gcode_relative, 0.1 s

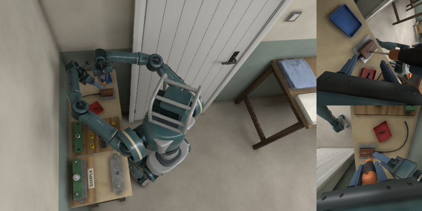R 508 86 200, 0 2 -100, 25 97 2, 33. L 542 123 108, -40 -42 -81, -87 -11 49, 66. Base. Camera -178 415 1307, 27 -39 -88, -63 -76 15

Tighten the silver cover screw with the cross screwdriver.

T1 G91 G1 X0.2 Y0.5 Z-2.2 A0.0 B0.0 C-6.5 S0.0
